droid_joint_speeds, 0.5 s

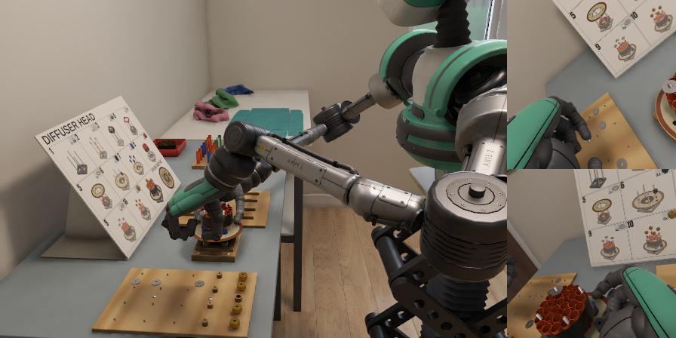R joints 54 34 -70 102 24 -27 102, 526 92 878, 2 86 -50, 100 -1 2, 47, tips 18 5 124, 15 89 125, 6 44 74, -10 40 66, -21 39 59. L joints 57 64 -49 113 52 -70 40, 539 256 914, 0 0 -100, -100 6 0, 12, tips 18 -28 106, 17 -66 108, 6 -43 74, -10 -40 66, -22 -39 60. Torso joints 232. Base. Camera 375 927 1296, 8 -94 -34, -100 -8 -2

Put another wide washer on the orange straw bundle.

[0.00, 0.00, 0.00, 0.00, 0.00, 0.00, 0.00, 0.53, 0.000, 0.000, 0.000, 0.000, 0.000, 0.000, 0.000, 0.000, 0.000, 0.000, 0.000, 0.000, 0.000, 0.000, 0.000, -0.21, -0.01, -0.08, -0.07, -0.22, 0.23, 0.11, 0.88, 0.000, 0.000, 0.000, 0.000, 0.000, 0.000, 0.000, 0.000, 0.000, 0.000, 0.000, 0.000, 0.000, 0.000, 0.000, 0.000, 0.000, 0.000, 0.000]
